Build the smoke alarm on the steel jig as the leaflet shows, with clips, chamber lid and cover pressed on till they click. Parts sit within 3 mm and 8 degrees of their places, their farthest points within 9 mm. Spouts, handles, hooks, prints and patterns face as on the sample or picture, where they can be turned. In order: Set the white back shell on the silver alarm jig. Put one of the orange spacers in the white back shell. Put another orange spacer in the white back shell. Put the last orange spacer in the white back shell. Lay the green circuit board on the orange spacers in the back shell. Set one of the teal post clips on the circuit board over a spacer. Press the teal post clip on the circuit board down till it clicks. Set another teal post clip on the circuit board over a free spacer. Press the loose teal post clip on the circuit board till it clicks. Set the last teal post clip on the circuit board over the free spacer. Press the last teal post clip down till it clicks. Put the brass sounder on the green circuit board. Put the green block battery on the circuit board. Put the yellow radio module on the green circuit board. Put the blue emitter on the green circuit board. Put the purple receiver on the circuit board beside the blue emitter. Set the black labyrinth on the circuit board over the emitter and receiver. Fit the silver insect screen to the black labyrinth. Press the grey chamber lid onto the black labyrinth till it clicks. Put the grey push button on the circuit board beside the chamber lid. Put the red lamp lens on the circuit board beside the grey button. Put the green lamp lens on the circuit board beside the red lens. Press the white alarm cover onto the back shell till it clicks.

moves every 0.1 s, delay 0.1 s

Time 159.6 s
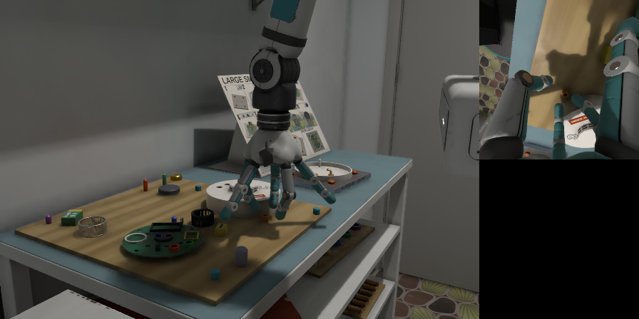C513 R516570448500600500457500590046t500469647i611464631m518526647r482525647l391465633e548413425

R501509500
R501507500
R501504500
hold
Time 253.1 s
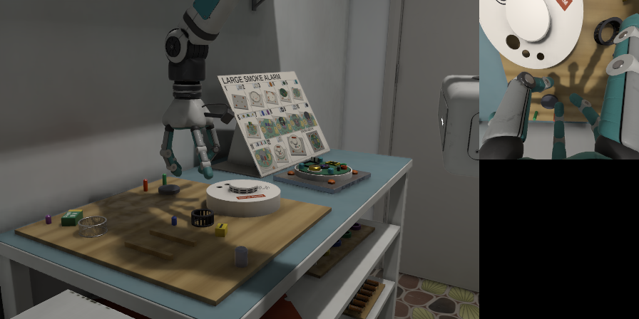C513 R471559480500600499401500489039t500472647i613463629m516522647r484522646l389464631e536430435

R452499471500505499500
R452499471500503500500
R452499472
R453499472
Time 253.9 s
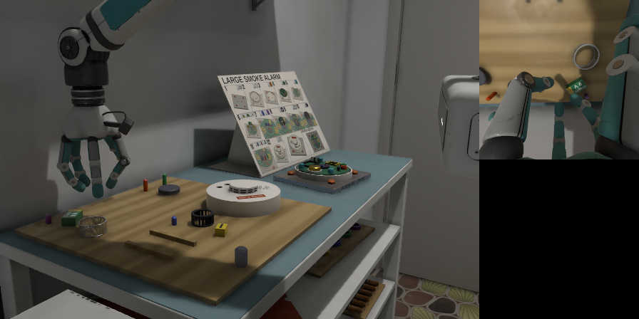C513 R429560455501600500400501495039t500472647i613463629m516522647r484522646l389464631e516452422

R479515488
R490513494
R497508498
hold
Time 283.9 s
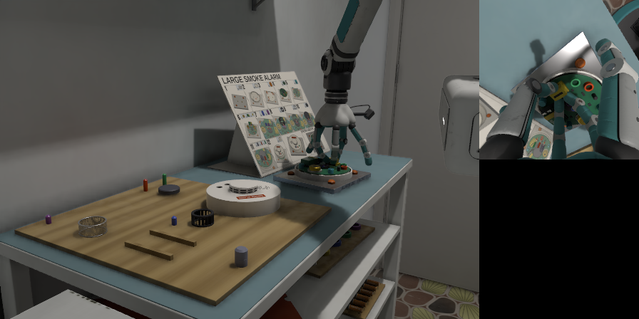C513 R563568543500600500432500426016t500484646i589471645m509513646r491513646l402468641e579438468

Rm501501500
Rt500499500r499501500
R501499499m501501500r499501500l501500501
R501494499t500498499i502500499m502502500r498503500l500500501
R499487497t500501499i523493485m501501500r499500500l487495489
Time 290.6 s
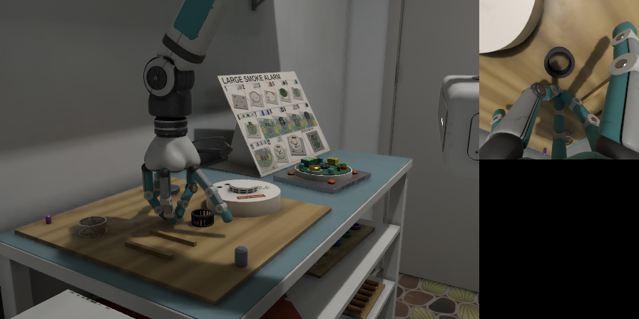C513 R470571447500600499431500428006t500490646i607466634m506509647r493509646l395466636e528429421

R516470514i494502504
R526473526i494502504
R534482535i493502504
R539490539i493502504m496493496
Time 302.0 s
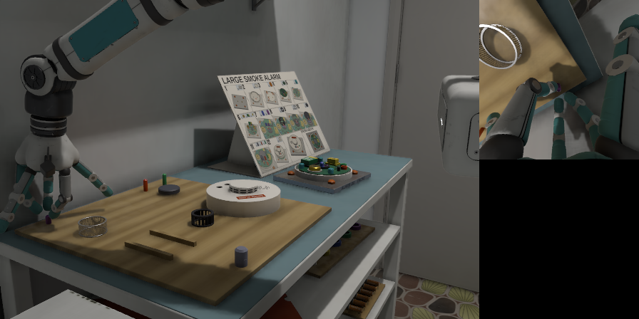C513 R411571448485599509416483552019t500483647i613463629m510514646r489514647l387463629e510467416

R502506501
hold
hold
R501499500t500502500m500499500r501499500
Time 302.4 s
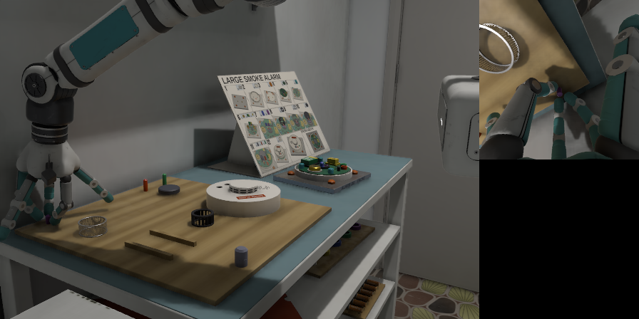C513 R411573448485598509416483552019t500483647i613463629m510514646r489514647l387463629e509469416

Rt500506500m498496500r503496500
hold
Rt500506500m497496500r503496500
Rt500506500m497496500r504496500
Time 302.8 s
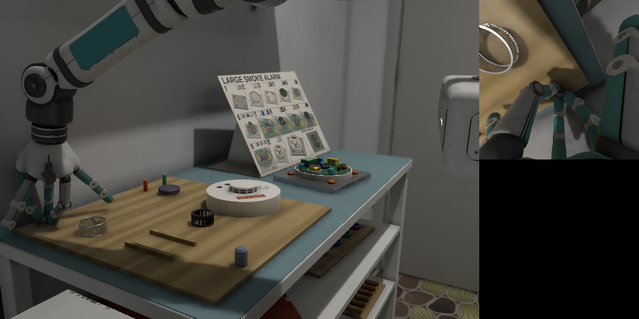C513 R410574448485599509416483552011t500488647i613463629m508511647r491511647l387463629e509470416

Rt500506500m497496500r503496500
R502499500t500502499m499499499r501499499
Rt500505496i499500501m497496497r503496497l501500501
Rt500508494i496501503m495494495r505494495l505502505
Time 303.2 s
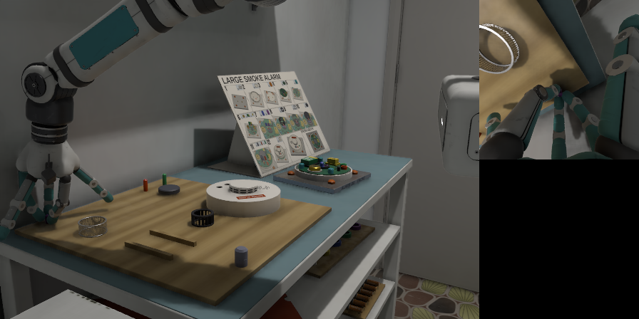C513 R411573448485598509416483552008t500490648i613463629m508510648r493510648l387463629e509469416

Rt500510494i493502506m494493495r505493495l506502505
R502498500m495493495l506502505
R502493500i494502505l506502505
R502486501i494502505l506502505
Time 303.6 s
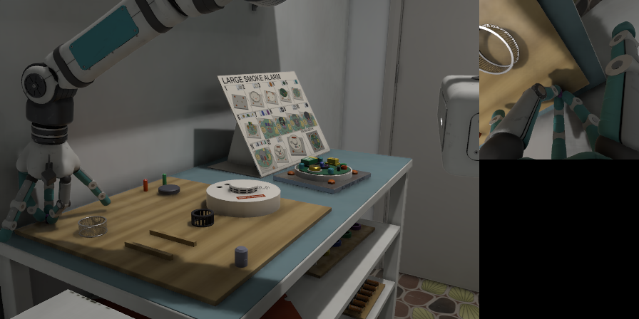C513 R411573448485598509416483552006t500491647i607465635m507509646r493509647l394466635e509469416

R507476505i494502505m495494496l506502505
R515468509500501500500i494502504l506502504
R528470516499503500500
R539478523499504499500
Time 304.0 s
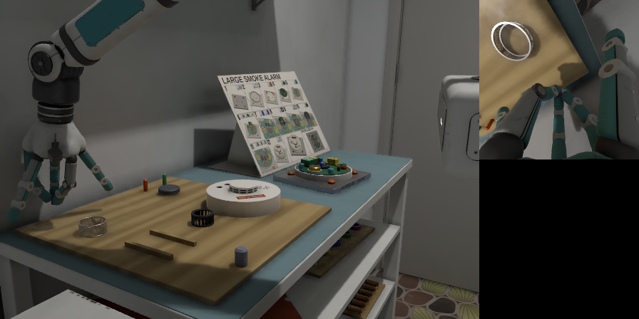C513 R415563451485598509417483553006t500491647i600467640m507509646r493509646l400468640e511460417

R546487527499504499500i497501502l503501502
R547494528499504499500i496502503l505501503
R547497528499505499500
R547498528499505499500i498501501l502501501
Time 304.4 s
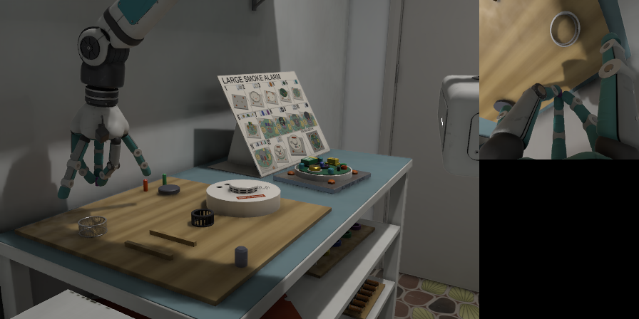C513 R434559462487599509420484558006t500491647i596469642m507509646r493509646l404469642e520442422

R548499528500504499500i501500499l501501500
R548500528500504499500
R547499528499504499500i499500500r505495496l502501501
R547499528499504499500i497501501l504501502
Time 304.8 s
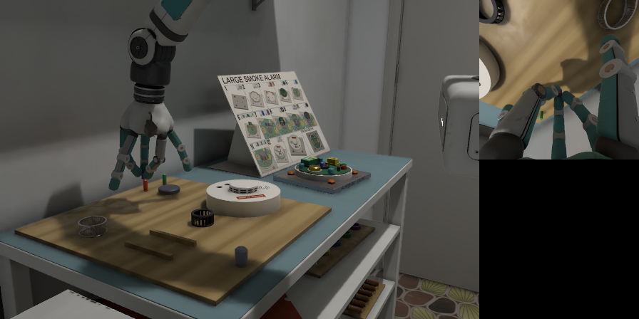C513 R454559474488599509424485563006t500491647i596469642m507509646r493509646l406470643e529433428

R547499528500504499500
R547499527500505499500i496501502
R547499527500505499500
R547499527499504499500
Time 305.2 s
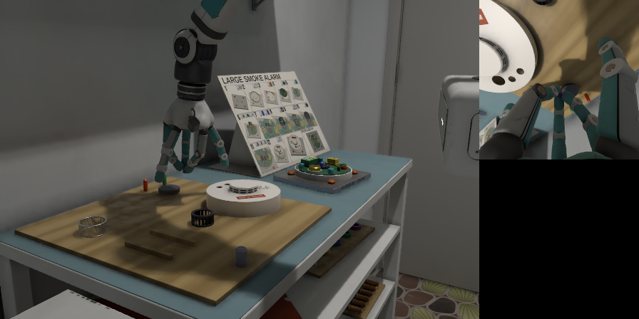C513 R474559486489599509428486568006t500491647i592470644m507509646r493509646l410471645e538427434

R547499527499504500500
R547499528500504499500
R547499527500504499500
R546499527500504499500
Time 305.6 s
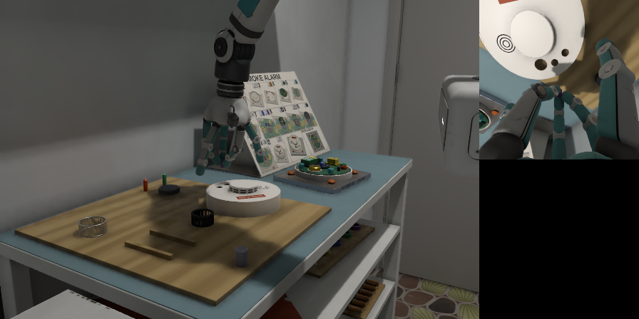C513 R494559499491599508432488573006t500491647i590471645m507509646r493509646l410471645e547423440

R546499527500505499500
R547499527499505499500
R547500527499504499500
R547499527500504499500
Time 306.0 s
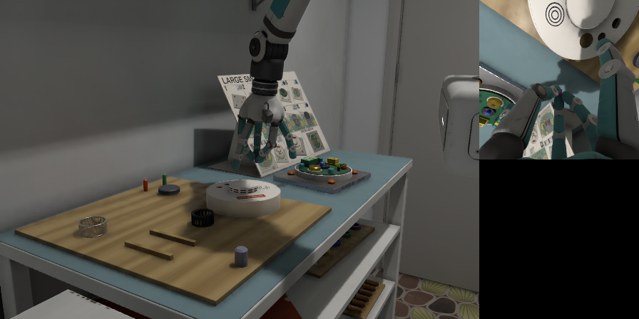C513 R514559511492599508437489577006t500491647i590471645m507509646r493509646l410471645e556422446

R547499527500504499500
R547499527500504499500
R546500527500504499500
R546500527500505499500
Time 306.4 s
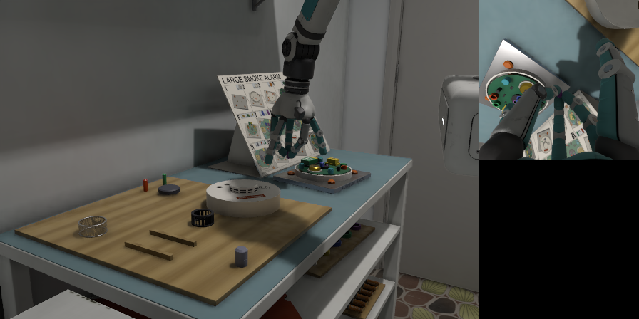C513 R534559523493599507442490581006t500491647i590471645m507509646r493509646l410471645e566423452

R546501526500505499500
R543504524500504499500
R535508520500503499500
R526512514500502499500
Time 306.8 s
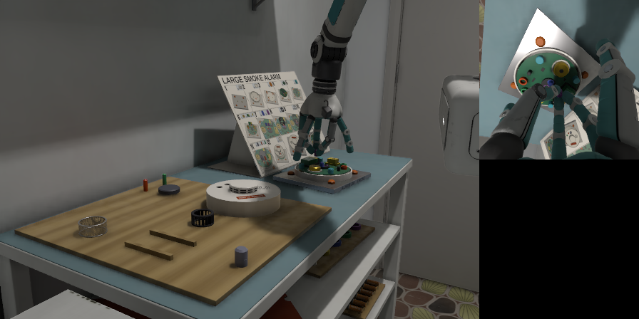C513 R552560534494600507447491584006t500491647i590471645m507509646r493509646l410471645e574426458

R514513507
R504511501
hold
R500500498
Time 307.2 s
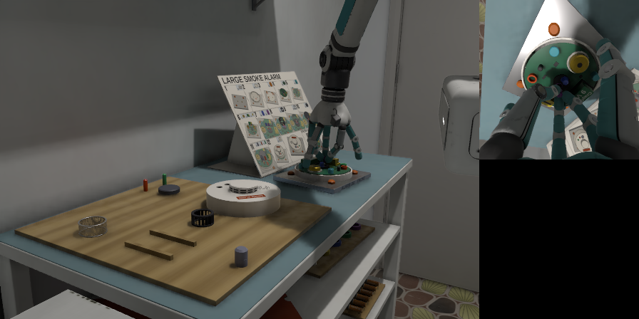C513 R557566537495600507448492585006t500491647i590471645m507509646r493509646l410471645e577431463

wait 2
R500499499
hold
R500499498
R499499497
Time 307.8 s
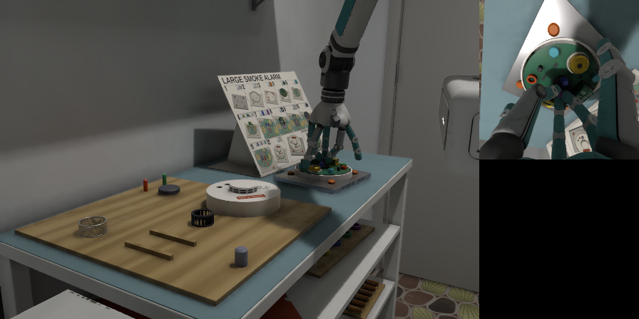C513 R557566537495600507448491585006t500491647i590471645m507509646r493509646l410471645e577431463

hold
hold
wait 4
R502499497
R503499496501500501500
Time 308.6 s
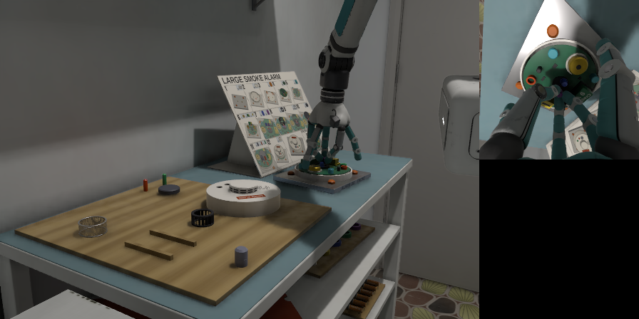C513 R557566537495600507448491585006t500491647i590471645m507509646r493509646l410471645e577431462

R502500497
R501501498
R500502499
R500502499
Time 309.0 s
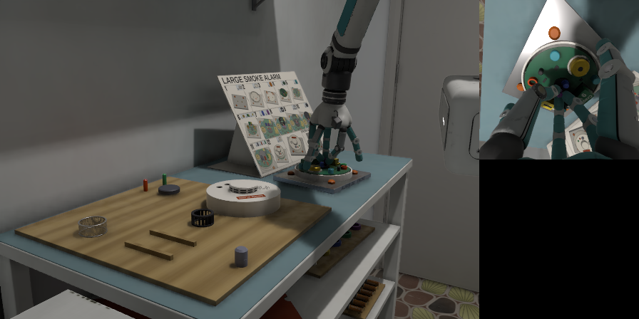C513 R558566536495600508448490585006t500491647i590471645m507509646r493509646l410471645e577430462

R500503499
R501503499
R501504499
R500506499i499500500m494493495l501500500
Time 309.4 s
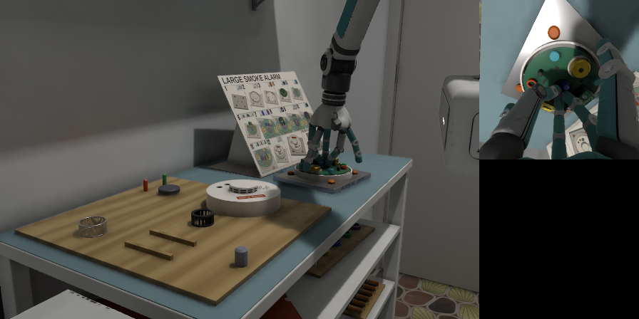C513 R558567536495600508448490585006t500491647i590471645m507510646r493509646l410471645e577431463

R500506499
hold
hold
R500503499t500503498m497496497r503497498
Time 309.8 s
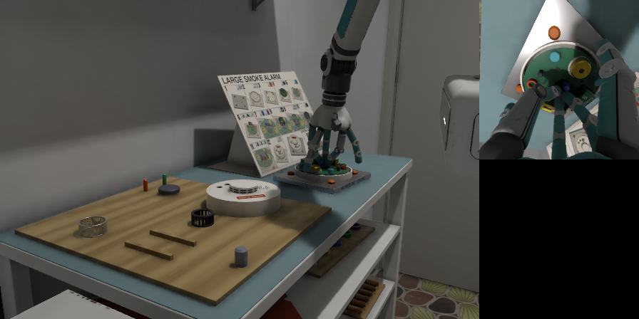C513 R558568536495600508448490585006t500492646i589471645m507510647r493510647l411471645e577431463

R500500499t500499500m500499500r500499500
R500498499m500501500r500501500
R500495499m500501500r499501500
R500489500496500497500t500500499m500501500
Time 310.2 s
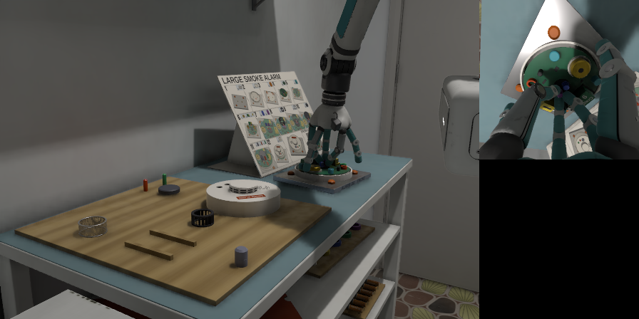C513 R558567536495600508448491585008t500490646i589471645m508511647r492511647l411471645e577431463

R499484501492500495500t500499499m501501499r499501499
R499488500494500496500t500495500i503499499m502503500r498503500l497499499
R500495499t500494501i512496493m502502500r498502500l488496493
Ri513496492m501501500l487496492
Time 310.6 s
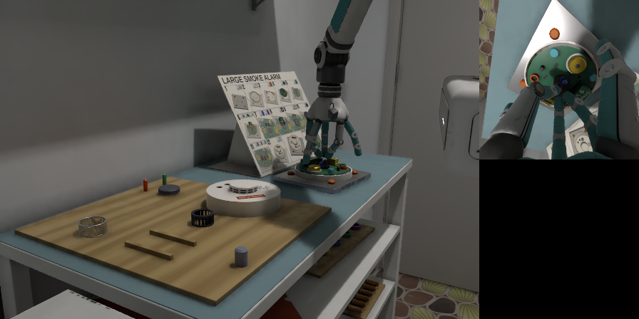C513 R557563536500600500448500585011t500489646i589471645m508512646r492512646l411471645e576432463

R501499499500500500500t500501501i521493485m499498500r501498500l479493485
Rt500505500m497496500r503496500
Rm497496500
R500498499t500506500m497495500r503496500
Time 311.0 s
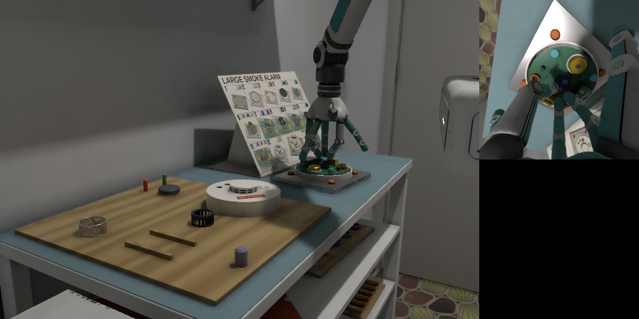C513 R557563536500600500448500585013t500487647i609464632m509512647r491512647l391464632e576432463

Rt500505500i501500499m497495500r503496500l499500499
Rt500505500m496495500r504495500
Rt500504500m495494502r505494502
R501502499t500502499m495495500r505495500
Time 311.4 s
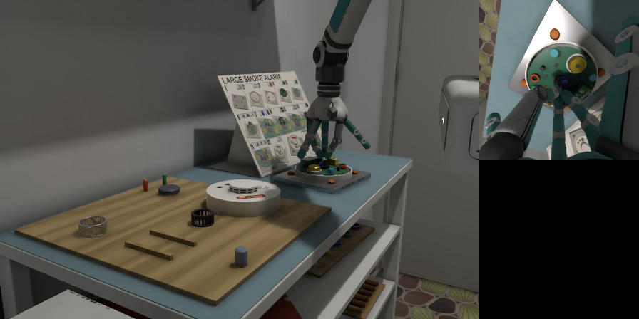C513 R557563536500600500448500585002t500493647i613463629m507508648r493508648l387463629e576432463

R501505499t500507497i497501502m494494495r506494495l503501502
R501506498t500508495i494502505m492491493r507492492l506502505
R501506498t500506498i494502505m495496496r505496496l506502505
R501506498t500506497m494494496r505495496l505502504
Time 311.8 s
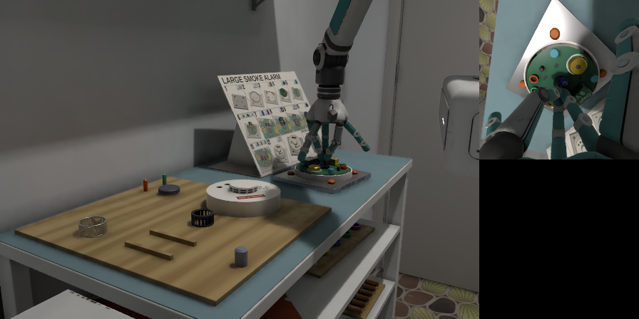C513 R557564537500600500448500585000t500495647i610464631m506505650r494506649l390464631e576433464

R501506498t500506497i495502504r506494496l505502504
R501506498i495502504l505502504
Ri495502504l504501503
Ri496501503l504501503
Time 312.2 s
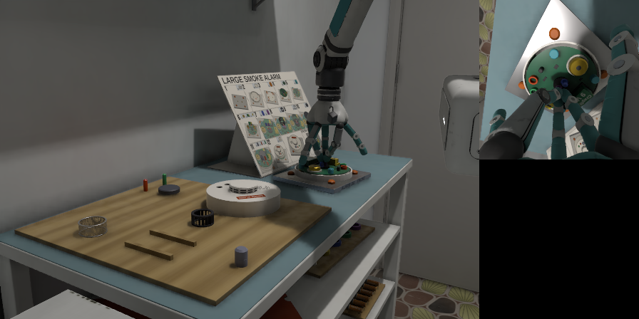C513 R557565537500600500448500585000t500496646i605466636m506505650r494506649l396466636e576434464

Ri497501502m493493495l503501502
R501505498
R501502498
R501498498
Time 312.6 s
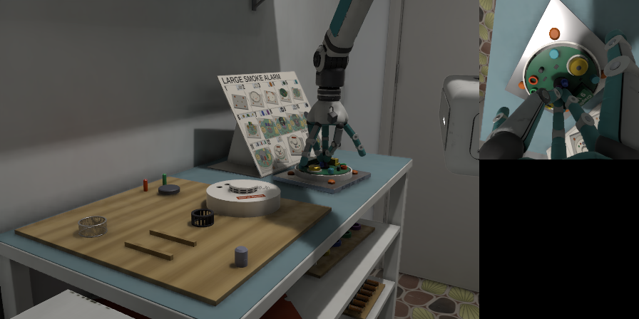C513 R557565537500600500448500585000t500496647i600468639m506506650r494506649l400468639e576434464

R500493499
R499488497500501500500m493493495
R492483489500503500500t500497499i503499498m498500497r501501497l497499498
R484481479500506500500t500483501i509497494m508515501r493513499l492497494
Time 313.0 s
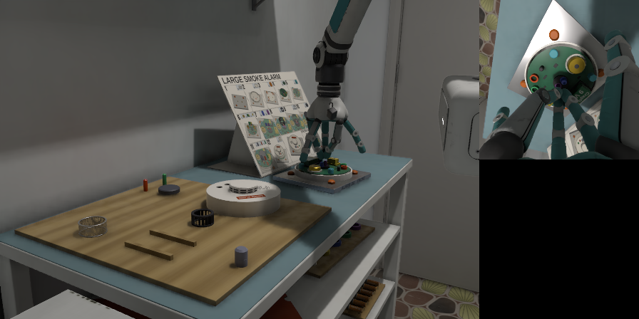C513 R557562536500600500449500586000t500496647i600468639m506506650r494506649l400468639e576432463

R475485469500510500500t500472500i512496491m513520497r488520499l490496492
R469491462500513500500t500475500i510497492m512519499r487520499l491497493
R466496459500515500500t500484499m509513497l493498495
R466498459500516500500t500493500
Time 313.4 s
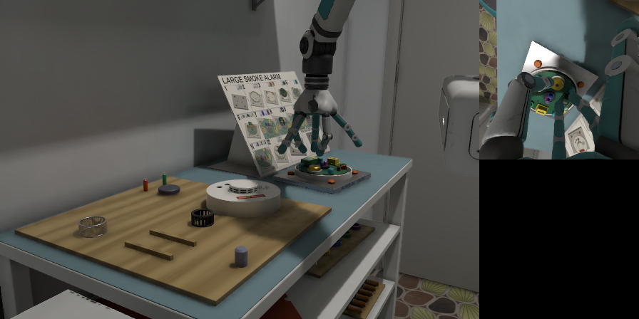C513 R545557522500600500463500593042t500470646i611464631m517523648r483523647l390464631e571424455

R466499459499515500500
R466499459499515500500
R467499459500515501500
R467498459500515501500l498499498
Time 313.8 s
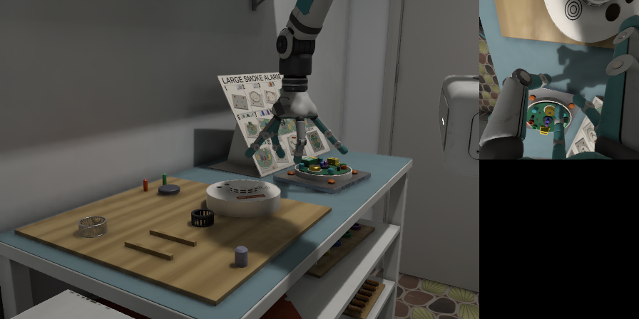C513 R530557505501600500485500599052t500466647i613464629m520527646r480528647l389464631e564419447

R467499459500515500500
R466499460500515500500
R466499459499515501500l499500499
R467499459499515501500
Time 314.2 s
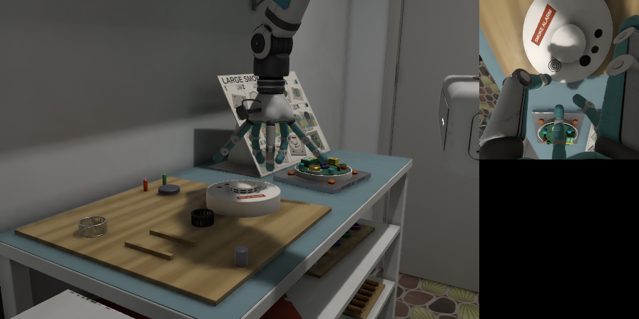C513 R515557487501600500508500600052t500466647i613464629m520527646r480528647l387463629e557415438

R467499460500516501500
R467499460500516500500
R467500460499515500500
R467502460499515501500
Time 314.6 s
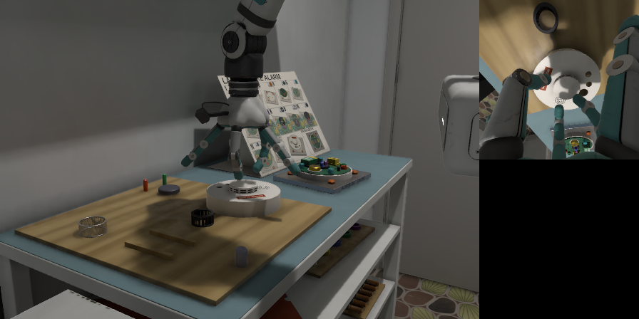C513 R501557470501600500531499595052t500466647i613464629m520527646r480528647l387463629e550414430

R468505461500515501500
R470508464500514500500
R476513471499512500500
R483516479499510501500
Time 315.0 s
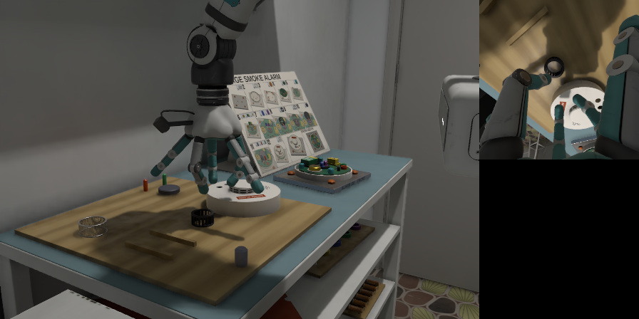C513 R487560453501600500550499586052t500466647i613464629m520527646r480528647l387463629e542416422

R492515489500506501500
R498510496
R500505500
hold
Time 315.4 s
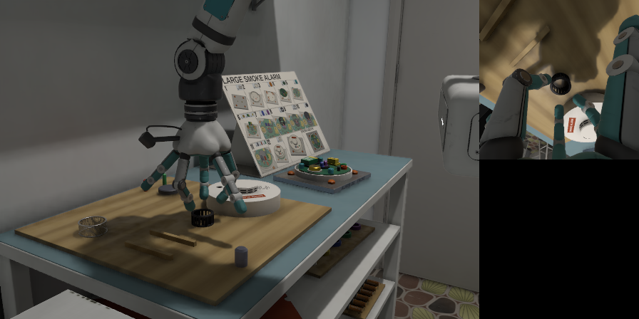C513 R484566449500600500557500582052t500466647i613464629m520527646r480528647l387463629e536420421

hold
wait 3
R502499501
hold
hold
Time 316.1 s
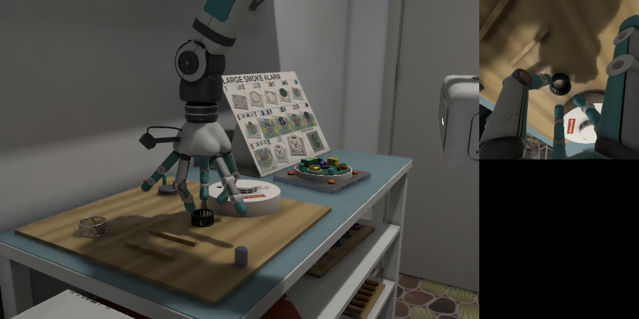C513 R484566449500600500557500582052t500466647i613464629m520527646r480528647l387463629e536420421

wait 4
R500503501
R499507502
R500510502
R501510501
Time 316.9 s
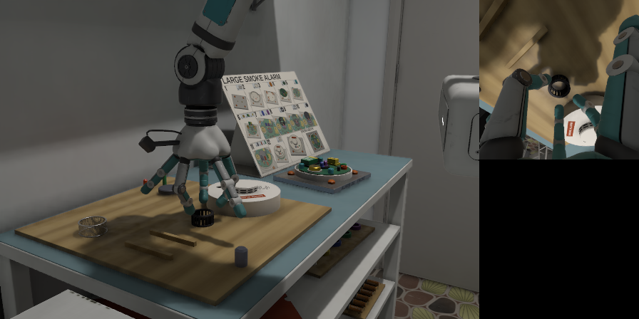C513 R483568450500600500557500582052t500466647i613464629m520527646r480528647l387463629e535422422

R501509500
R501507500
hold
hold
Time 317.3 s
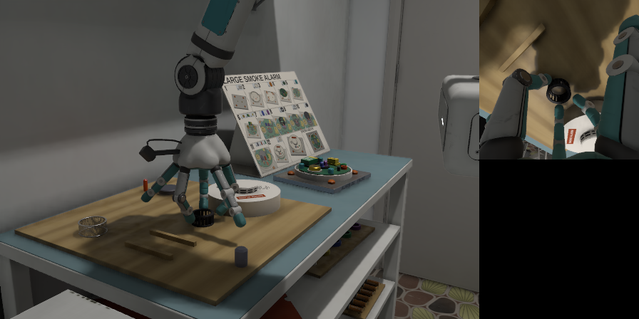C513 R483572450500600500557500582052t500466647i613464629m520527646r480528647l387463629e533424423

R501499500t500502500m499499500r501499500
Rt500506500m497496500r503496500
hold
Rt500506500m497496500r503496500
Rt500506500m497496500r503496500
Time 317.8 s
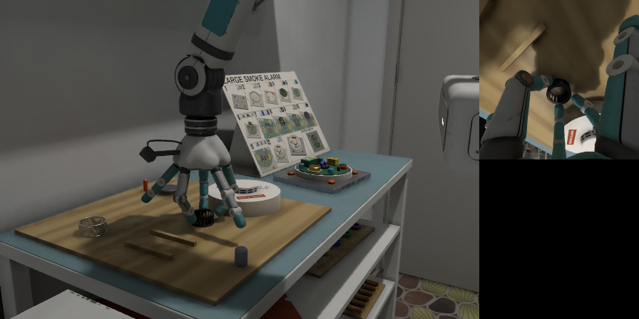C513 R483572450500600500557500582045t500470647i613464629m518525647r482525647l387463629e533424423

Rt500506500m497496500r503496500
Rt500502499m499499499r501499499
Rt500505497i499500501m497496498r503496498l502501502
Rt500509495i496501504m495493496r505493496l506502505
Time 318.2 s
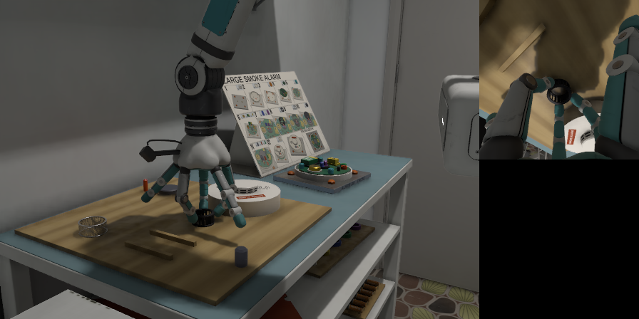C513 R483572450500600500557500582040t500473648i613464629m517523647r483523647l387463629e533424423

Rt500512494i493502506m494491495r506491495
R501498500t500511495i493502506r506492496l506502505
R501493500i494502505r506492496l506502505
R502486501500501500500i494502505m494492496l506502505
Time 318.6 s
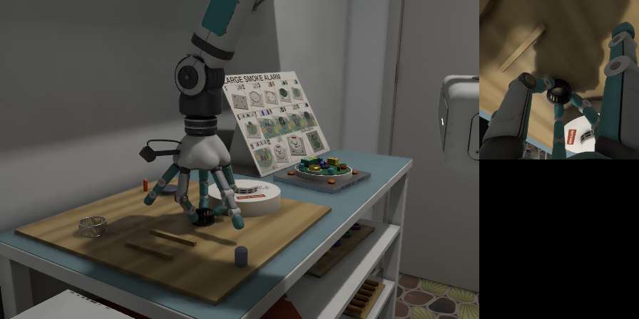C513 R483572450500600500557500582038t500474646i606466635m516522646r484523646l393466634e533424423

R508476508500502500500i494502505l506502504
R515470516500503500500l506502504
R525473528500505500500l507502504
R533482537499506500500l507502504
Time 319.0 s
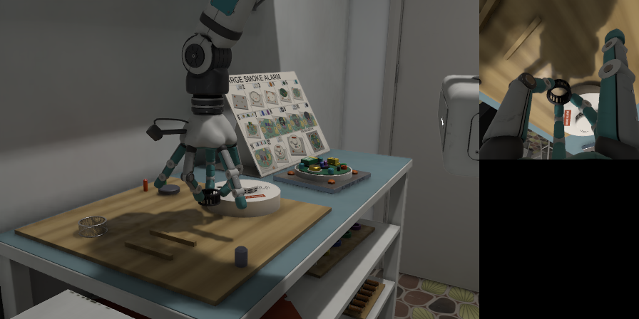C513 R487561454500600500559500580038t500474646i600468640m516522646r484523646l400468639e539418423

R537491542499507500500l507502504
R537496543500507500500l507502504
R538498543501507500500
R538499543501506499500
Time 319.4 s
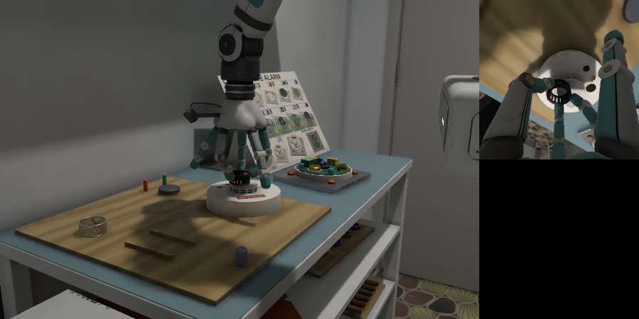C513 R502558473499600499567501574038t500474646i600468640m516522646r484523646l408470644e548415430

R538499542500506499500
R537499542500507500500
R537500543501507500500
R538500542501507499500
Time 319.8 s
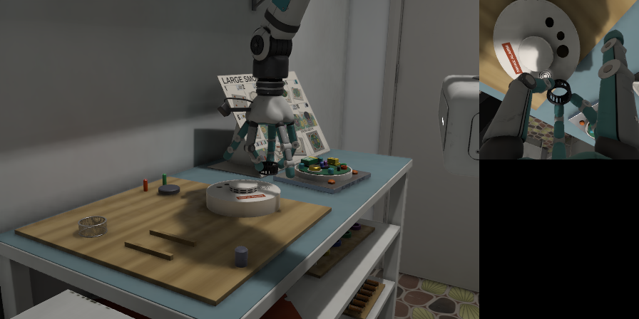C513 R518558491499600499574501567038t500474646i600468640m516522646r484523646l410471645e556416439

R538499542501507499500
R537499542500507500500
R537500542500507500500
R538499542501506500500
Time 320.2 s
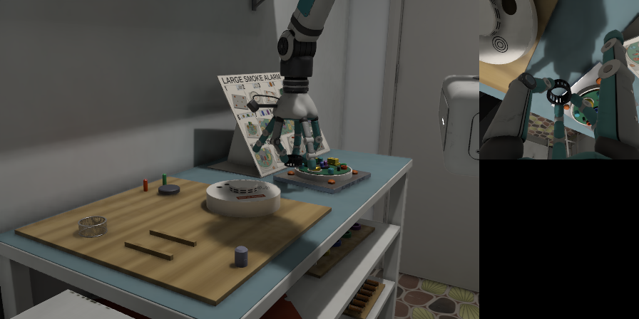C513 R534558510500600499581501559038t500474646i600468640m516522646r484523646l410471645e564419448

R537500541501506500500
R536501540501507500500
R531502535500506499500
R525503528500504499500
